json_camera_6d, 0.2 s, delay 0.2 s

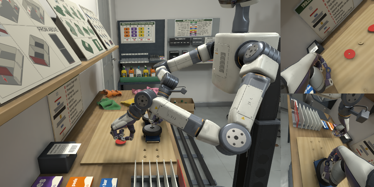R 83 151 966, 2 96 29, -74 21 -64, 7, tips 18 31 106, 18 62 108, 6 45 63, -10 42 57, -22 41 51. L -73 199 830, 3 96 29, 98 4 -21, 7, tips 18 -31 107, 18 -62 108, 6 -44 66, -10 -42 59, -22 -41 53. Base. Camera 522, -2 -96 -29
{"right": {"position": [0.083, 0.151, 0.966], "rotation": [0.673, 0.204, -0.711, -0.739, 0.214, -0.639], "gripper": 0.007, "thumb": [0.018, 0.031, 0.106], "index": [0.018, 0.062, 0.108], "middle": [0.006, 0.045, 0.063], "ring": [-0.010, 0.042, 0.057], "little": [-0.022, 0.041, 0.051]}, "left": {"position": [-0.073, 0.199, 0.830], "rotation": [0.209, -0.290, 0.934, 0.978, 0.037, -0.208], "gripper": 0.007, "thumb": [0.018, -0.031, 0.107], "index": [0.018, -0.062, 0.108], "middle": [0.006, -0.044, 0.066], "ring": [-0.010, -0.042, 0.059], "little": [-0.022, -0.041, 0.053]}, "base": [0.000, 0.000, 0.000]}

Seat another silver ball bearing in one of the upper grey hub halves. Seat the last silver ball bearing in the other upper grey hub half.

{"right": {"position": [0.063, 0.120, 1.071], "rotation": [0.673, 0.203, -0.711, -0.739, 0.217, -0.637], "gripper": 0.000, "thumb": [0.017, 0.036, 0.103], "index": [0.018, 0.056, 0.105], "middle": [0.006, 0.045, 0.063], "ring": [-0.011, 0.042, 0.056], "little": [-0.022, 0.042, 0.051]}, "left": {"position": [-0.011, 0.172, 0.905], "rotation": [0.384, -0.283, 0.879, 0.923, 0.086, -0.376], "gripper": 0.000, "thumb": [0.018, -0.037, 0.104], "index": [0.019, -0.055, 0.105], "middle": [0.006, -0.044, 0.063], "ring": [-0.010, -0.043, 0.056], "little": [-0.022, -0.042, 0.051]}, "base": [0.000, 0.000, 0.000]}
